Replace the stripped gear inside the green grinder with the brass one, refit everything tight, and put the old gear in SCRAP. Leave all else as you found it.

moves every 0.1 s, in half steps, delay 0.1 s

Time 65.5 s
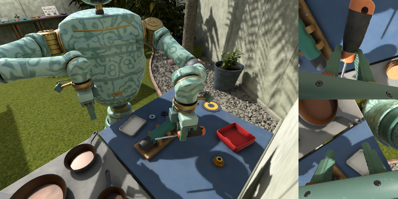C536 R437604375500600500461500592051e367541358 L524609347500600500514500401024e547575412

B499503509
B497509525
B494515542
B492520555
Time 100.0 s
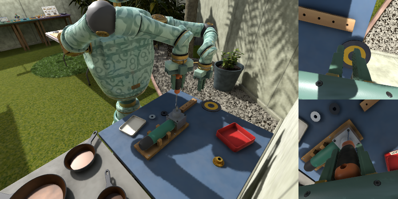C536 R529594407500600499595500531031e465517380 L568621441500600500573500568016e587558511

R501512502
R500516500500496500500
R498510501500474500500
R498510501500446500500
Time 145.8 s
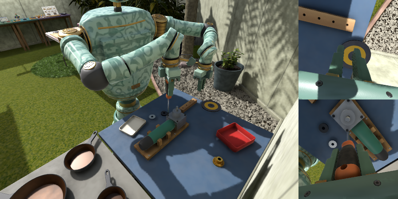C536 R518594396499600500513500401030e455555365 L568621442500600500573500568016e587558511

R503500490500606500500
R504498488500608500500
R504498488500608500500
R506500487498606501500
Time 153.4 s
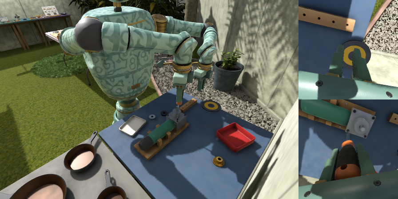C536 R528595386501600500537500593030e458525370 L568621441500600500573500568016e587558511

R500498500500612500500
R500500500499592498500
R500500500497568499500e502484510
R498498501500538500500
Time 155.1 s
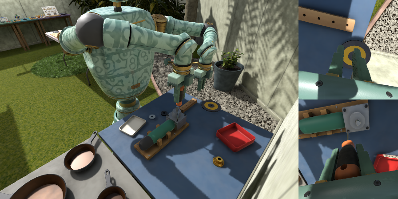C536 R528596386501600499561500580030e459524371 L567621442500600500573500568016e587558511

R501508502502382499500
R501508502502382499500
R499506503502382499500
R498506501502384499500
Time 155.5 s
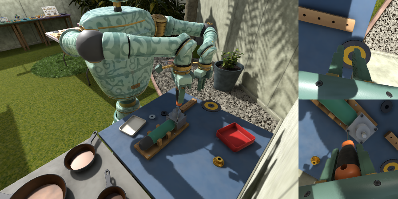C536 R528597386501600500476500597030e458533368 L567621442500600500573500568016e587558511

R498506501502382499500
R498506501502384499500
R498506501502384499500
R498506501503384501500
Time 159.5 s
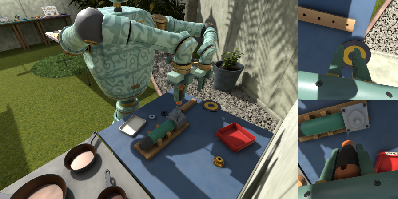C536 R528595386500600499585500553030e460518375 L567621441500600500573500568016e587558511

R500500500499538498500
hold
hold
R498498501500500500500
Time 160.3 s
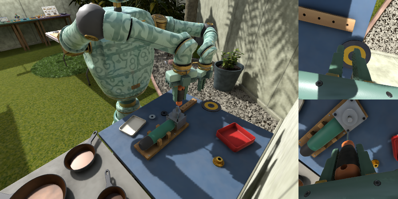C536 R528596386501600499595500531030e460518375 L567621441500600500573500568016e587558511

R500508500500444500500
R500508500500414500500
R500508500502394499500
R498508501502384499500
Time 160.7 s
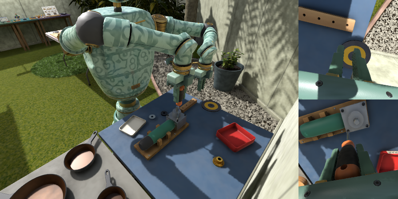C536 R528596386501600499568500573030e459522372 L567621442500600500573500568016e587558511

R499508503502384499500
R499508503502382499500
R500508500502384499500
R500506500502384499500
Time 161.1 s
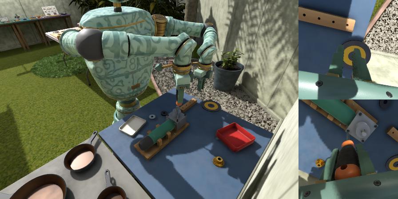C536 R528596386502600500488500599030e458531368 L567621442500600500573500568016e587558511

R498506501502382499500
R499506503502384499500
R499506503502382499500
R499506503502384499500
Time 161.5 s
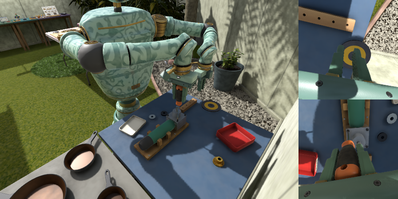C536 R528596386501600501410500543030e458542367 L567621442500600500573500568016e587558511

R498506501502382499500
R498506501502382499500
R498506501502384499500
R498506501500384500500
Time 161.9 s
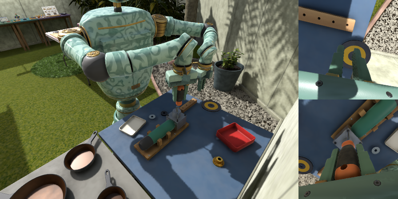C536 R528596386500600501405500468030e458548367 L567621442500600500573500568016e587558511

R498506501501382502500
R498506501501382502500
R498506501500384500500
R498504501502382499500
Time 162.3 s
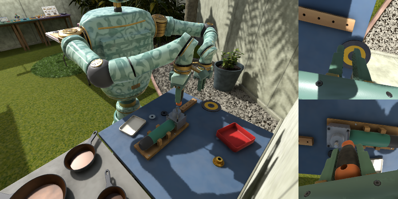C536 R528596386498600500465499406030e459555368 L568621442500600500573500568016e587558511

R497504499503386501500
R498504501500404500500e503538514
R498504501500428500500
R498496501500460500500
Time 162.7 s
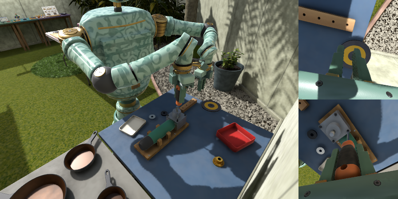C536 R527597386499600499540500408030e460562371 L568621441500600500573500568016e587558511

R498488501500490500500e500484494
R498488501500524500500e498466488
R498494501500554500500
R500496500500584500500
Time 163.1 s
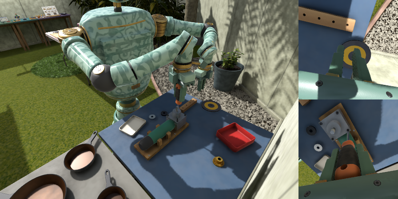C536 R527595386498600499537500407030e460560370 L568621441500600500573500568016e587558511

R500498500500606500500
R500498500500614500500
R498500501500616500500e495478493
R499500503499616498500
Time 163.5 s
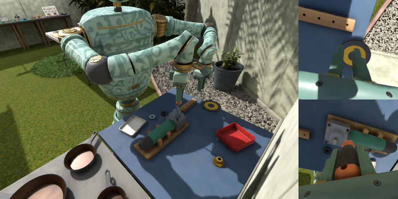C536 R527595386498600500459500409030e459552368 L568621441500600500573500568016e587558511

R501498502499614498500
R501498502500614500500
R498500501500616500500
R500498500500614500500
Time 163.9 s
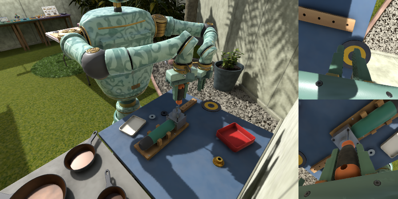C536 R528595387499600502403500475030e458545367 L567621442500600500573500568016e587558511

R500498500500614500500
R500498500500614500500
R498498501500614500500
R500498500500616500500
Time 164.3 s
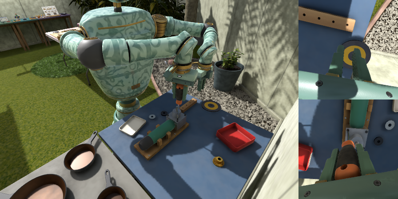C536 R528595386501600502419500558030e457537367 L568621442500600500573500568016e587558511

R500500500500616500500
R500500500500616500500
R500498500498614501500
R498498501498616501500
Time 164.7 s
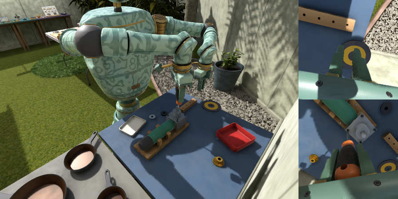C536 R528595386502600500494500600030e457529369 L568621441500600500573500568016e587558511

R498498501500616500500
R500498500500616500500
R500498500498610501500
R500498500498592501500
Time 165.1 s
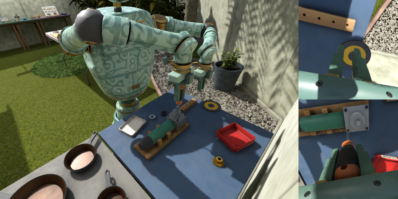C536 R528595386501600499573500568030e459521373 L567621441500600500573500568016e587558511

R498498501499570498500e501484508
R498498501499538498500
hold
hold
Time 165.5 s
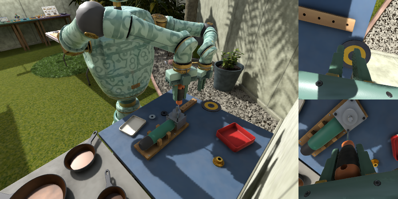C536 R528595386501600498595500531030e460517375 L567621441500600500573500568016e586558511

hold
R500508500
R500516500500496500500
R500512500500476500500
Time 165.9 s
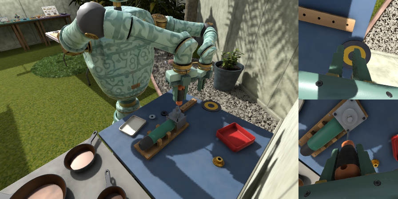C536 R528596386501600498595500531030e460517375 L567621442500600500573500568016e587558511

R500508500500448500500
R500508500502420499500
R498508501502400499500
R499508503502394499500
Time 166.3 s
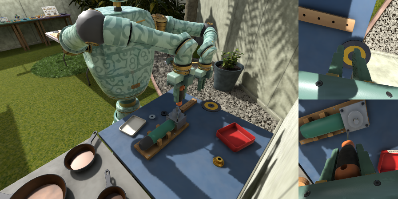C536 R528596386501600499571500571030e460521373 L567621442500600500573500568016e586558511

R501508502502392499500
R501508502502390499500
R498508501502392499500
R498508501502392499500
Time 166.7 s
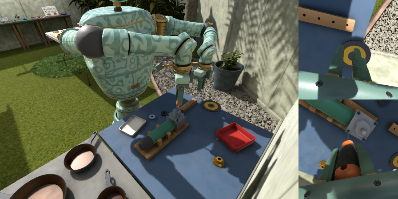C536 R528596386501600500496501600030e458530369 L567621442500600500573500568016e586558511

R500508500502392499500
R500508500502392499500
R498508501502392499500
R499506503502390499500
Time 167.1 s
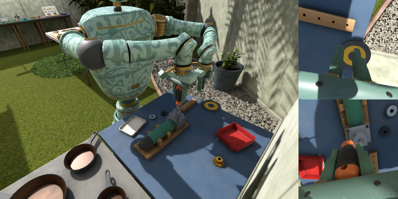C536 R528596386501600501425500566030e457538367 L567621442500600500573500568016e587558511

R499506503501390502500
R499506503501390502500
R498506501502390499500
R498506501502390499500
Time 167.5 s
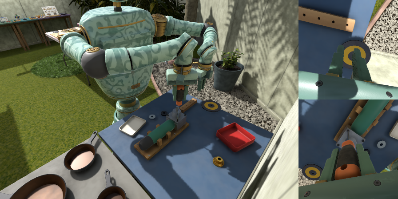C536 R528596387500600501401500490030e458545367 L568621442500600500573500568016e587558511

R498506501502390499500
R498506501501392502500
R498506501501392502500
R498506501500390500500
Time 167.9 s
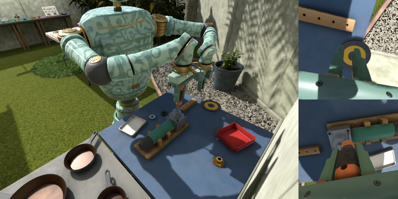C536 R528596386499600501440500420030e459552368 L567621442500600500573500568016e587558511

R498506501500390500500
R498506501501390502500
R500504500501392502500e505540513
R500504500501392502500
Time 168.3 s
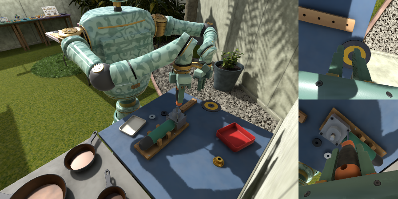C536 R527596386499600499529499404030e460561370 L567621442500600500573500568016e587558511

R498504501501394502500
R498504501502410499500
R498502501502434499500
R498494501501464502500
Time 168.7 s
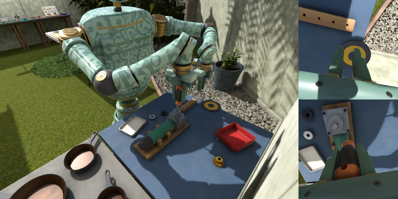C536 R527597386500600498579499438030e461566372 L567621442500600500573500568016e587558511

R500486500501488502500
R500484500
R498490501
R498496501
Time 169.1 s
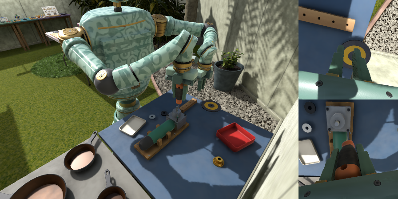C536 R527594386499600499585500447030e461564372 L568621442500600500573500568016e587558511

hold
hold
R501488502 L492498490
R498474501 L483496477
R488460496500502500500 L471496455
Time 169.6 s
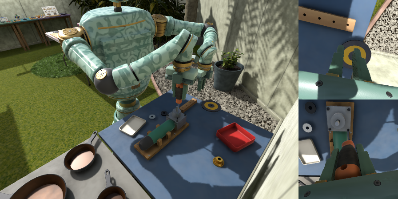C536 R527593386499600499585500447030e461563372 L567621441500600500573500568016e587558510

R474456488500508500500 L457494437
R446466475500518500500e453472460 L448494423
R416480463500526500500e422478446 L444494418
R399490457500530500500e399470441 L444494418
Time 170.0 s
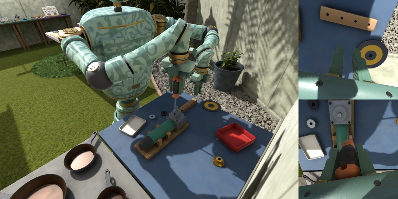C536 R521585384499600498581499441030e456556366 L559620428500600500573500568016e586560494

R392492457501534502500 L446492418
R392494455503536501500 L447492420
R393496454503534501500 L447494421
R393494454501534502500 L453494430
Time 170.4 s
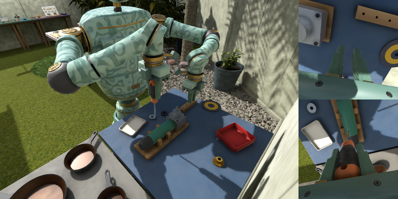C536 R499583374500600499563499423030e433551355 L547619409500600500573500568016e581561473

R393494454501534502500 L463494446
R394494456501534502500 L477496468
R392494455501536502500 L490498485
R392494455499536503500 L496500495
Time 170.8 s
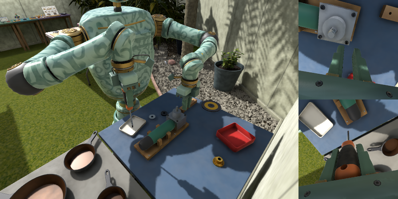C536 R475582364499600499542500409030e407548353 L539618397500600500573499568016e574560460

R396494455499534503500 L498502501
R417494465501526502500
R440496475500518500500
R469498486498510501500
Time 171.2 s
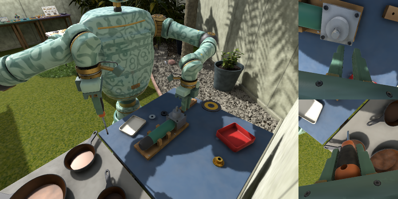C536 R454581354499600500518500402030e385546357 L538618396500600500573500568016e573560459

hold
hold
hold
L503504501
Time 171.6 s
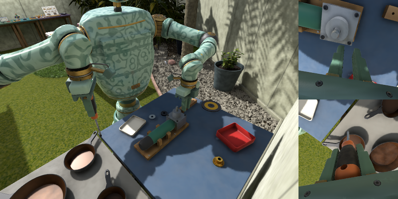C536 R450581352498600499514500401030e381546359 L538618396500600500573500568016e573560459

L504512500
L504522500e497522503
L503530501
L500534500
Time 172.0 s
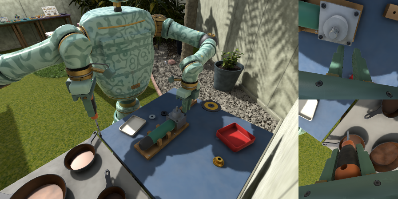C536 R450581352498600499514500401030e381546359 L539622396500600500573500568016e573564460

L500532500
L500522500
L499512503
hold
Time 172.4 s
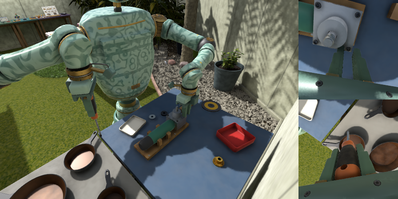C536 R450581352498600499514500401030e381546359 L539628396500600500573500568016e572567460

hold
L500500500500500500483
hold
hold
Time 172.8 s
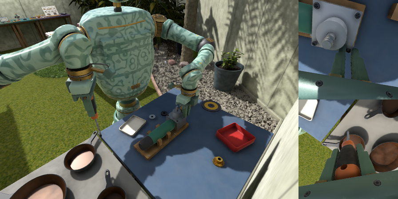C536 R450581352498600499514500401030e381546359 L539628396500600500573500568007e572567460

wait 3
L498494501
L498486501
L500482500
L501484504
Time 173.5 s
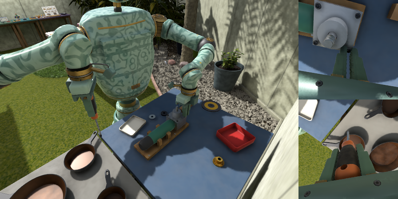C536 R450581352498600499514500401030e381546359 L539627396500600500573500568007e572567460

L505492513
L512498526
L524502549
L533506571
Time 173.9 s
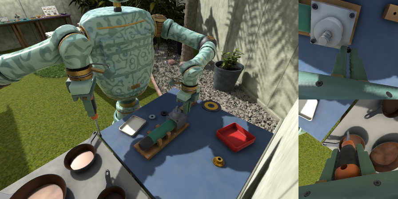C536 R450581352498600499514500401030e381546359 L540625399500600500573500568007e574565463

L538510584
L542514589
L542516589
L542516589
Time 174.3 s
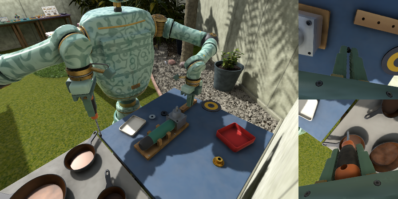C536 R450581353498600499514500401030e381546359 L548627416500600499573500568007e582565480

L542516589
L543516587
L536516574
L527516560
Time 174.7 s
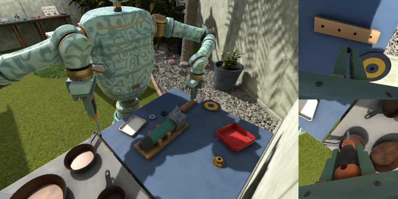C536 R450581353498600499514500401030e381546359 L558631436500600500573500568007e586565501

L516516537
L508514516
L504512505
L500508500
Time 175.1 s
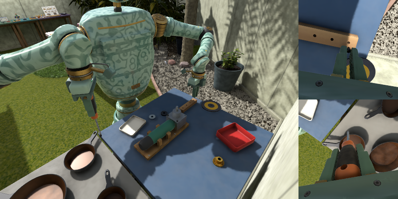C536 R450581353498600499514500401030e381546359 L562635445500600500573500568007e585564511

L498504501
hold
L500500500
hold
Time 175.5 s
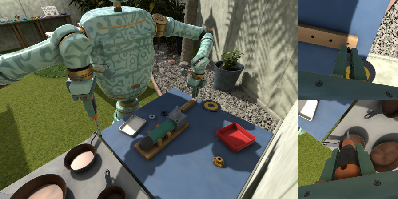C536 R450581353498600499514500401030e381546359 L562636445500600500573500568007e585565511

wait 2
L498506501
L498514501
L498514501
L498512501
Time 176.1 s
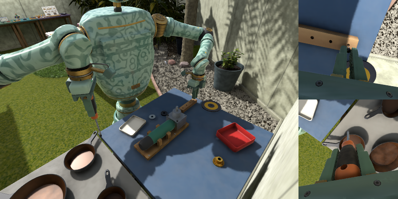C536 R450581352498600499514500401030e381546359 L562638445500600500573500568007e585565511

L500510500
L500508500
L498508501
L498508501
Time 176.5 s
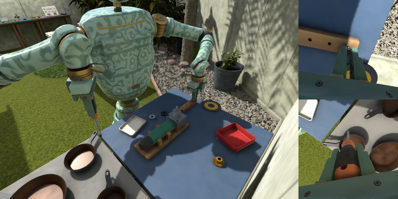C536 R450581353498600499514500401030e381546359 L562640445500600500573500568007e585567510

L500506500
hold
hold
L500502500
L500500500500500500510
